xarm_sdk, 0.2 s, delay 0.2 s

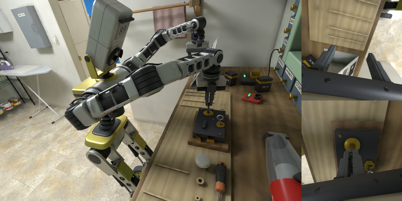R 504 54 131, -1 0 -100, 99 16 -1, 6. L 434 310 220, 0 0 -100, -100 9 0, 70. Base. Camera 491 -573 539, -33 79 -52, 94 31 -14
right.set_servo_cartesian([504.4, 53.8, 131.2, -179.6, 0.0, 99.2])
right.set_gripper_position(47)
left.set_servo_cartesian([434.0, 310.2, 220.4, 180.0, 0.0, -95.0])
left.set_gripper_position(540)
base.move(0.0, 0.0, 0.0)

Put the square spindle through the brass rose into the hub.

right.set_servo_cartesian([504.4, 53.8, 129.0, -179.6, 0.0, 99.2])
right.set_gripper_position(1)
